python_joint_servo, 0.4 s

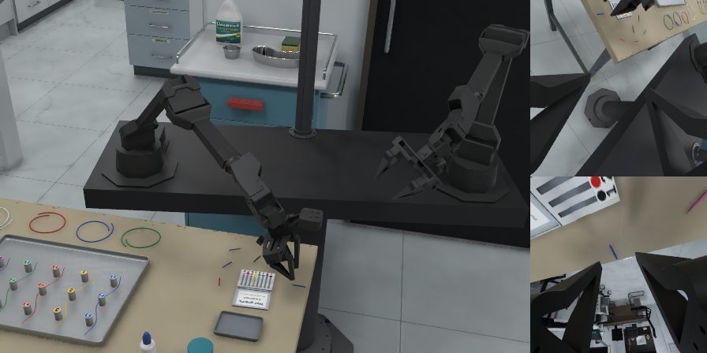R joints 41 45 66 19 50 -47, 481 -31 40, 9 42 -90, -98 21 -1, 42. L joints 33 -11 131 56 36 125, 312 185 170, 17 -70 -70, -78 -53 34, 66. Camera 1564 -88 953, -85 -1 -52, -3 100 3
right.servo_j([0.722, 0.786, 1.144, 0.333, 0.874, -0.815])
right.gripper.move(0.042)
left.servo_j([0.579, -0.185, 2.294, 0.975, 0.635, 2.185])
left.gripper.move(0.066)

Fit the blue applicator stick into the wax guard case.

right.servo_j([0.716, 0.827, 1.081, 0.356, 0.927, -0.880])
